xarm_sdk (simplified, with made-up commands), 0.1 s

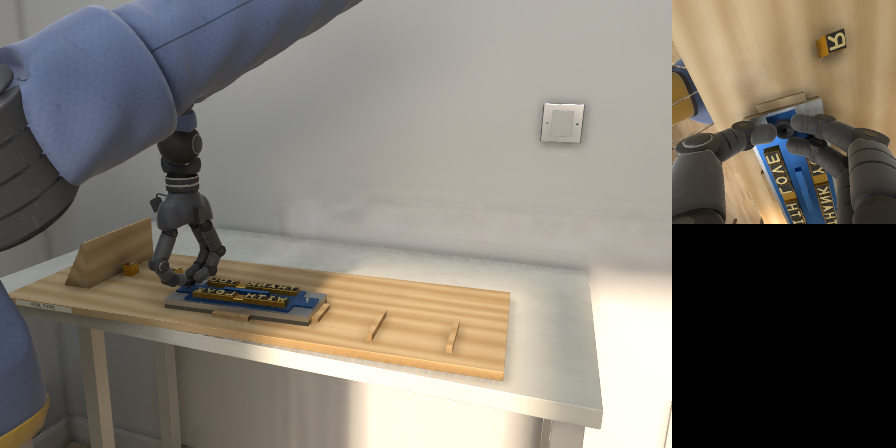R 599 -5 50, 1 0 -100, 98 -18 1, 13, tips 0 -20 159, 15 17 160, -15 14 160. Base. Camera -232 -723 447, 87 42 -26, 44 -90 1
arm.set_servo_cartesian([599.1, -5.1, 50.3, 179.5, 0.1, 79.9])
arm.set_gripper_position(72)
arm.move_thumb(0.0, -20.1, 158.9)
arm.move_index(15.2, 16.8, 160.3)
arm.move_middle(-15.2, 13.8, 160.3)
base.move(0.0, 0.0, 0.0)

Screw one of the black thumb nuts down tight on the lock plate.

arm.set_servo_cartesian([597.0, -4.9, 49.1, 179.5, 0.3, 76.9])
arm.set_gripper_position(0)
arm.move_thumb(0.0, -17.5, 157.7)
arm.move_index(15.2, 11.8, 157.3)
arm.move_middle(-15.2, 12.4, 159.5)
